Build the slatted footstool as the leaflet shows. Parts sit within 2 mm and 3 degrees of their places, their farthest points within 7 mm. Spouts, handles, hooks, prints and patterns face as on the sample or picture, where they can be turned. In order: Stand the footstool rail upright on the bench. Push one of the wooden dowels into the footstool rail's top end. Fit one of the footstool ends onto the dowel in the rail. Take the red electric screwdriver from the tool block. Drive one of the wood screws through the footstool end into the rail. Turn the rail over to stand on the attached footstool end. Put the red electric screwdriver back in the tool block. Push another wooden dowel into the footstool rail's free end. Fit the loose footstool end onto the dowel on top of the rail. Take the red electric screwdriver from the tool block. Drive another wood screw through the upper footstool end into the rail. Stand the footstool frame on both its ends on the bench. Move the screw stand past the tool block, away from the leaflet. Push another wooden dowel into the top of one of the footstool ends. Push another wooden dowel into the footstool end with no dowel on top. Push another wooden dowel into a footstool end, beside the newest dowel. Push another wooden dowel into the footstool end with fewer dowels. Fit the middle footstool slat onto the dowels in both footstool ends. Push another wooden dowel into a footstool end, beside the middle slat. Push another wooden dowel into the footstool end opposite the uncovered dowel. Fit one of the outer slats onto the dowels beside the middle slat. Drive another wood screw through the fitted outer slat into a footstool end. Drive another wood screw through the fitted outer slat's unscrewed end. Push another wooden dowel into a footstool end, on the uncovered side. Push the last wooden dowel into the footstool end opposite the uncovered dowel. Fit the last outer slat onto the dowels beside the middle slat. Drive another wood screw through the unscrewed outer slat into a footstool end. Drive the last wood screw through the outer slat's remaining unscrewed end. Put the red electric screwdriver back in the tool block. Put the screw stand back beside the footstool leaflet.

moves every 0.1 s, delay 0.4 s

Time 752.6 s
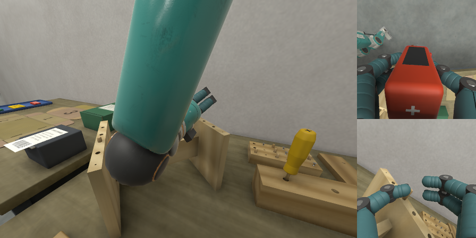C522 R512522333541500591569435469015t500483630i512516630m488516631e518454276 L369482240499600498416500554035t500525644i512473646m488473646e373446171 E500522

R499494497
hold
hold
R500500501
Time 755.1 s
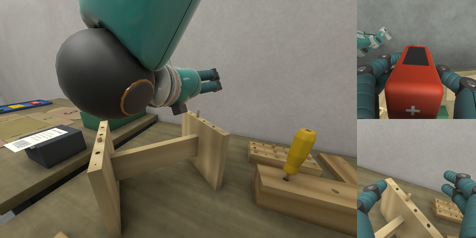C522 R510513330541522588588463469085t500445646i512548647m488546647e529439277 L369482240499600498416500554035t500525644i512473646m488473646e373446171 E500522

R501499501496506516500t500509500i500488500m500488500
R501499501496507517500t500511500i500487500m500489500
R501499501496508517500t500512500i500494500m500495500
R502499502496508516500t500513500i500494500m500495500
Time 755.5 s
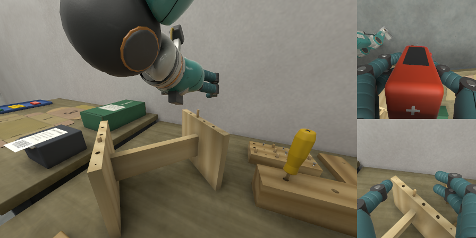C522 R510513330539538584592486464062t500454646i512535647m488533647e539435279 L369482240499600498416500554035t500525644i512473646m488473646e373446171 E500522

R501500502496508515500t500513500
R501499501496509515500t500502499i500497499
R501499501495510515500t500505498i500494498m500495498
R502500501495510515500t500502500i500499500m500499500
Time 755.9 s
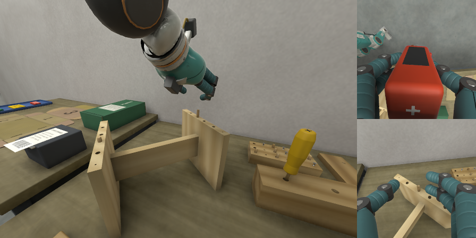C522 R511513330536553577589506454037t500466646i512521647m488521647e547434280 L369482240499600498416500554035t500525644i512473646m488473646e373446171 E500522

R501500501495510514500t500508498i500496499m500496499
R501499501495510514500t500511497i500494498m500494498e513500500
R501499501495511513500t500502500i500501500m500502500
R501499501495512513500i500503501
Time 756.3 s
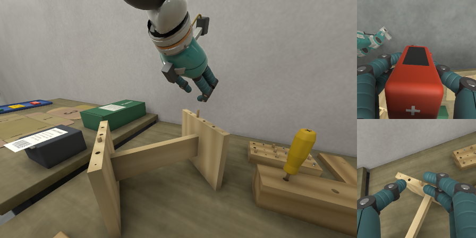C522 R511513330532565568578522442025t500475645i512518646m488517646e555435281 L369482240499600498416500554035t500525644i512473646m488473646e373446171 E500522

R501501501494512513500m500505502
R501500502494512512500
R502500502494513511500
R501500501494513511500
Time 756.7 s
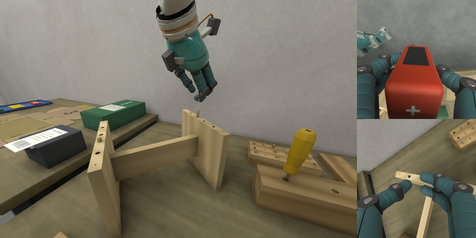C522 R511513331528576558562532429011t500485643i512513645m488513645e561435282 L369482240499600498416500554035t500525644i512473646m488473646e373446171 E500522

R501501501493513511500
R501502502493514510500
R501502502493514510500
R501503501493514509500
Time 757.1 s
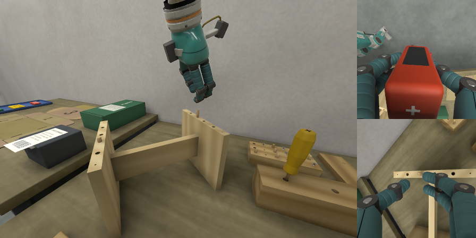C522 R511513331523586546541535416019t500481645i512517646m488518647e566438282 L369482240499600498416500554035t500525644i512473646m488473646e373446171 E500522

R501503501493514508500
R502504501492514508500
R502504502492515508500e502506502
R502504502492515507500
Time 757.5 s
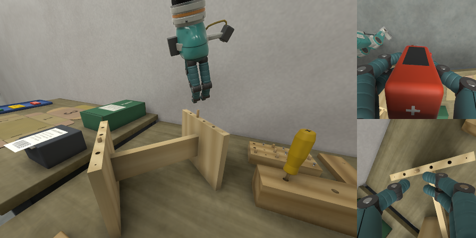C522 R512514331517593533517530406019t500481645i512517646m488518647e569441283 L369482240499600498416500554035t500525644i512473646m488473646e373446171 E500522

R501504502492515507500
R501504501493514507500
R501504501494512506500
R501503501495509505500
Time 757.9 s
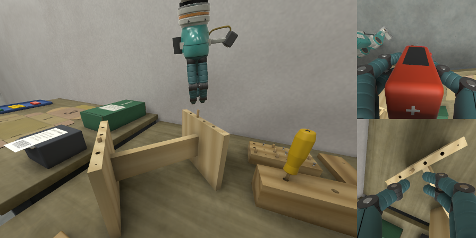C522 R512516332510598518493519402019t500481645i512517646m488518647e570444284 L369482240499600498416500554035t500525644i512473646m488473646e373446171 E500522

hold
hold
R500500500500500500500
hold
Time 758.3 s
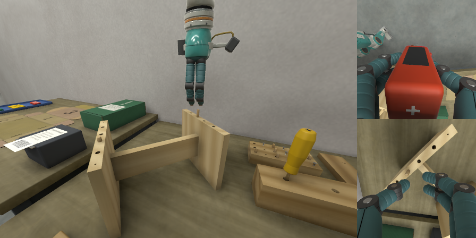C522 R512517332503600506471506404019t500481645i512517646m488518647e571448285 L369482240499600498416500554035t500525644i512473646m488473646e373446171 E500522

R500501500
R501504501
R502507502
R502509503
R502508503
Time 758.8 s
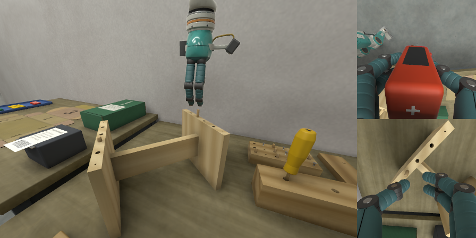C522 R512518332501600503468503405019t500481645i512517646m488518647e571449285 L369482240499600498416500554035t500525644i512473646m488473646e373446171 E500522

R501505501
R500502500
hold
hold
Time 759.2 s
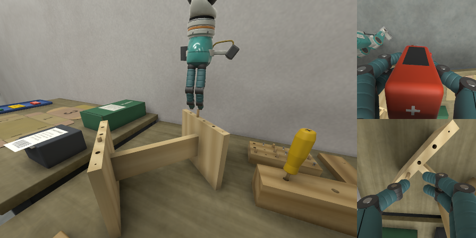C522 R513521333501600503468503405019t500481645i512517646m488518647e571451286 L369482240499600498416500554035t500525644i512473646m488473646e373446171 E500522

R500503500500501499500
R500509500
R500514500
R500515500
R500516500t500500501
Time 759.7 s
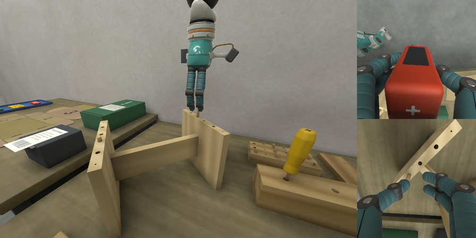C522 R513522333501600503467504406019t500481645i512517646m488518647e571452286 L369482240499600498416500554035t500525644i512473646m488473646e373446171 E500522

R500517500
R501517500
R501518499t500497502
R500520499t500496503
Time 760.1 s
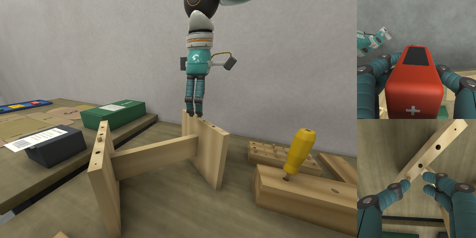C522 R513526334502600504467504406019t500482644i512517646m488518647e571454286 L369482240499600498416500554035t500525644i512473646m488473646e373446171 E500522

R500519498t500494504
Rt500492505
Rt500491506
Rt500490506
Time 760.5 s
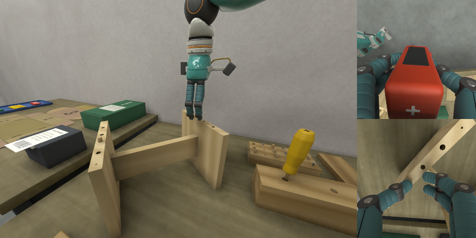C522 R513528335502600506466506406015t500485643i512517646m488518647e571456287 L369483240499600497416500554035t500525644i512473646m488473646e373446172 E500522

Rt500488507
Rt500487507
R499517496t500494504i500499500m500497499
R499514495t500493504i500500501m500499500
R499512495
R499508495t500493504
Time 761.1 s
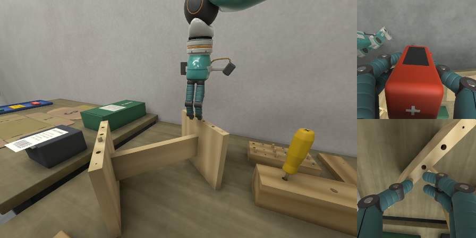C522 R513528335502600506466507406015t500486643i512517646m488518647e571456287 L369482241499600497416500554035t500525644i512473646m488473646e373446172 E500522

R499505496
R499502497t500494504
R500500500i500500499
R501499503t500497502
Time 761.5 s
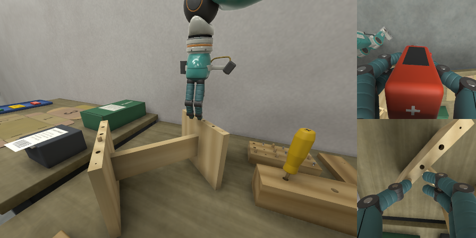C522 R513528334502600506466506406017t500483644i512517647m488517647e571455287 L369482241499600497416500554035t500525644i512473646m488473646e373446172 E500522

R502494503
R503484500t500500499
R513480498t500503498
R528485498499501500500t500504498e523489493
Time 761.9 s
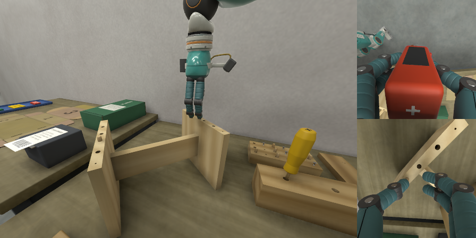C522 R513527333502600504467505406021t500479648i512517647m488517647e571455287 L369482240499600498416500554035t500525644i512473646m488473646e373446171 E500522

R543492499498501501500e533491490
R551497499498501501500t500502499
R554501499498501500500
R555503499499502500500
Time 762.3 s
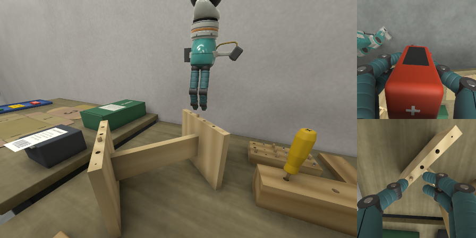C522 R517520333502600504467504406021t500479647i512517646m488517647e574452286 L369482240499600498416500554035t500525644i512473646m488473646e374446171 E500522

R554502500499502500500e534500484
R555501500498501500500e531499483
R555503499498501500500e529501483
R554505499499502500500e527503483
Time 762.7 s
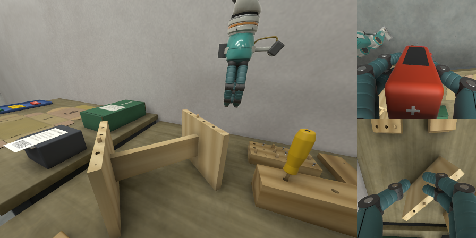C522 R536519333501600502465502406018t500482646i512517646m488517647e589450281 L369482240499600498416500554035t500525644i512473646m488473646e373446171 E500522

R551512500499502500500e523506485
R545525499e518512489
R539537498498502500500e514517493
R532542499e510519496
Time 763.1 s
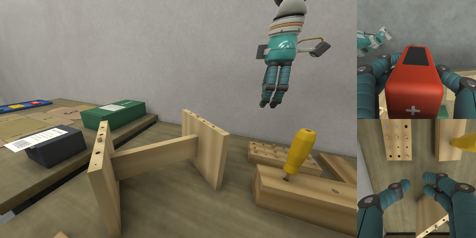C522 R562519333500600500463500407018t500482646i512517646m488517647e604450273 L369482240499600498416500554035t500525644i512473646m488473646e373446171 E500522

R528547499499501500500e507522498
R527547499499501500500e505522499
R525543498499502500500e503521499
R520535498
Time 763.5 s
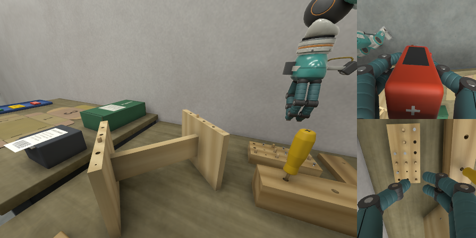C522 R581531333500600498460498408018t500482646i512517646m488517647e612454268 L369482240499600498416500554035t500525644i512473646m488473646e373446171 E500522

R512520500
R505511499
hold
hold
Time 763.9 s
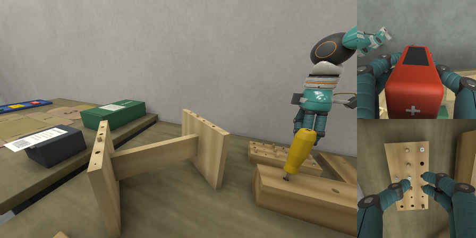C522 R592550332500600496458497409018t500482646i512517646m488517647e614464267 L369482240499600498416500554035t500525644i512473646m488473646e373446171 E500522

R501506504502500500500
R502512508503500500500
R501516507
R500516504501500500500
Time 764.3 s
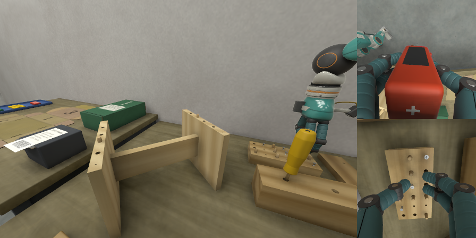C522 R594554332500600497458497409018t500482646i512517646m488517647e615467267 L369482240499600498416500554035t500525644i512473646m488473646e373446171 E500522

R500514501
R501509500
R500505499
hold
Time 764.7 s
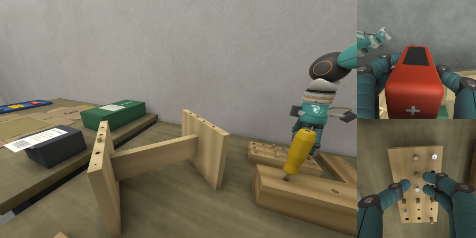C522 R595558335500600499458499409018t500482646i512517646m488517647e613470268 L369482240499600498416500554035t500525644i512473646m488473646e373446171 E500522

hold
hold
R501500500t500505500i500496500m500495500
R501500500500500499500
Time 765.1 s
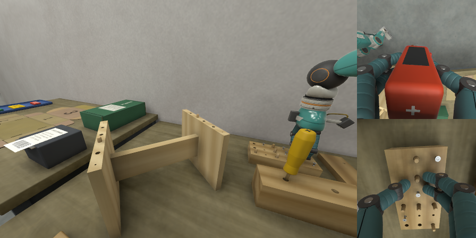C522 R595562335500600500458500409018t500482645i512517646m488517647e613473269 L369482240499600498416500554035t500525644i512473646m488473646e373446171 E500522

Rt500505500i500496500m500494500
Rt500505500i500496500m500494500
Rt500505500i500496500m500494500
Rt500505500i500496500m500494500
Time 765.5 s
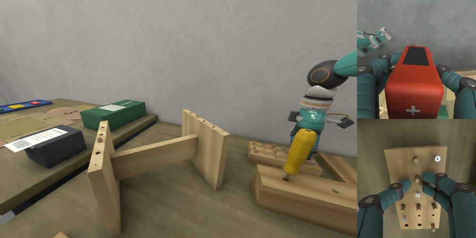C522 R595562335500600500458500409015t500484646i512516646m488515647e613473269 L369482240499600498416500554035t500525644i512473646m488473646e373446171 E500522

Rt500505500i500496500m500495500
Rt500505500i500495500
Rt500504498i500497499m500497498
Rt500508496i500493497m500494497
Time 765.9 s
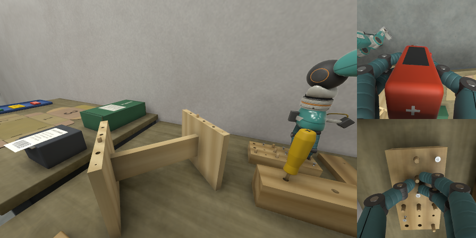C522 R595562335501600500458500409003t500490646i512511646m488509647e613472269 L369482240499600498416500554035t500525644i512473646m488473646e373446171 E500522

Rt500511493i500490494m500492495
Ri500490495
Rt500511495i500488495m500493497
hold
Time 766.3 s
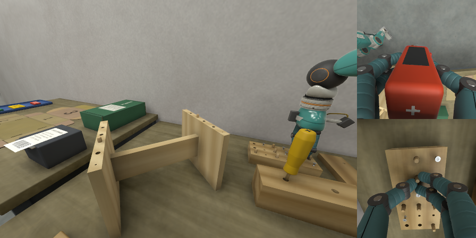C522 R595562335501600500458500409000t500493646i512511647m488504646e613472269 L369482240499600498416500554035t500525644i512473646m488473646e373446171 E500522

Rt500510496
hold
hold
R500496500
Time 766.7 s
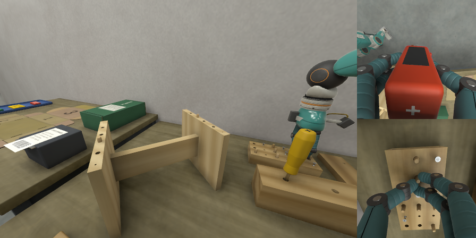C522 R595562335501600500458500409000t500494644i512510646m488501644e613472269 L369482240499600498416500554035t500525644i512473646m488473646e373446171 E500522

R500491500
R500484500
R498478499
R492469500e502480498
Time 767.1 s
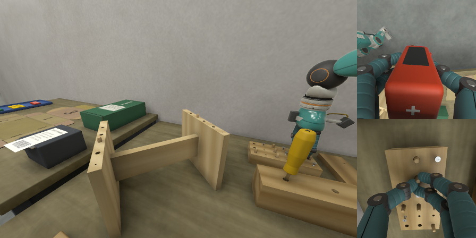C522 R595562335501600500458500409000t500494645i512510646m488501645e613472269 L369482240499600498416500554035t500525644i512473646m488473646e373446171 E500522

R484463500e499477500
R475459499499499500500e496478501
R469458499e493480503
R467459499498499501500e490481506
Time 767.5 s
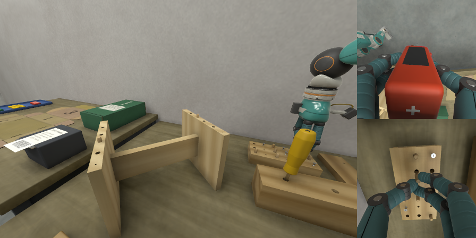C522 R594554335501600500458500409000t500494645i512510646m488501645e614469267 L369482240499600498416500554035t500525644i512473646m488473646e373446171 E500522

R466460499498498501500
R465461499
R461463499499499500500 Li500540480m500538483
R456474499499499500500
